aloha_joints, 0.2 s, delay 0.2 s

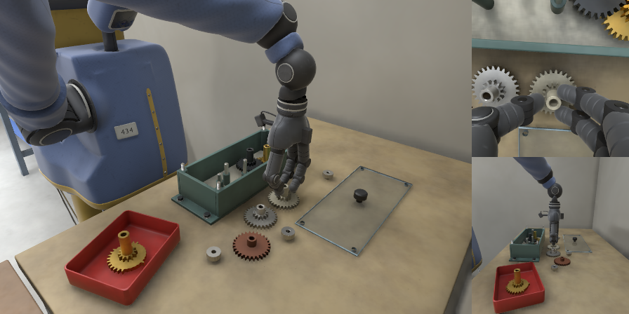R joints 135 14 -116 108 -64 37 91, 667 39 868, 0 -1 -100, 0 100 -1, 13, tips 0 -19 176, 15 18 178, -15 17 178. Torso joints 353. Base. Camera 1000 -501 1283, -58 65 -48, 74 67 0
[2.355, 0.253, -2.028, 1.877, -1.124, 0.647, 1.594, 0.09, 0.000, -0.019, 0.176, 0.015, 0.018, 0.178, -0.015, 0.017, 0.178, 0.353, 0.000, 0.000, 0.000]

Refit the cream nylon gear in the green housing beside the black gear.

[2.351, 0.253, -2.029, 1.879, -1.121, 0.642, 1.596, 0.04, 0.000, -0.016, 0.177, 0.015, 0.014, 0.178, -0.015, 0.011, 0.178, 0.353, 0.000, 0.000, 0.000]
